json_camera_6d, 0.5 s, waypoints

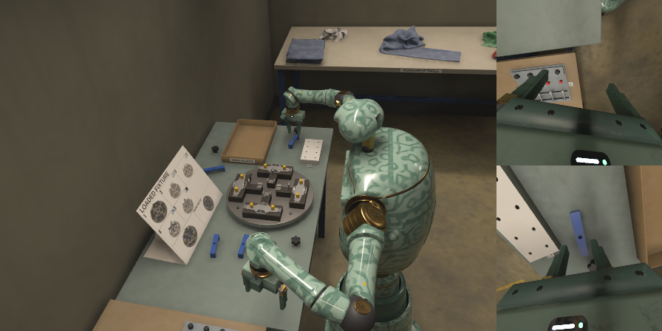R 238 -176 2225, 11 79 61, -89 -19 41, 42. L 51 386 1272, 9 79 61, 82 28 -49, 110. Base. Camera 2126, -9 -79 -61
{"right": {"position": [0.238, -0.176, 2.225], "rotation": [-0.436, 0.588, -0.681, -0.894, -0.193, 0.405], "gripper": 0.042}, "left": {"position": [0.051, 0.386, 1.272], "rotation": [0.560, -0.542, 0.627, 0.824, 0.285, -0.491], "gripper": 0.110}, "base": [0.000, 0.000, 0.000]}

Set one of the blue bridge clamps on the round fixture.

{"right": {"position": [0.239, -0.134, 2.254], "rotation": [-0.444, 0.585, -0.679, -0.890, -0.197, 0.412], "gripper": 0.042}, "left": {"position": [0.051, 0.386, 1.272], "rotation": [0.560, -0.542, 0.627, 0.824, 0.285, -0.491], "gripper": 0.110}, "base": [0.000, 0.000, 0.000]}
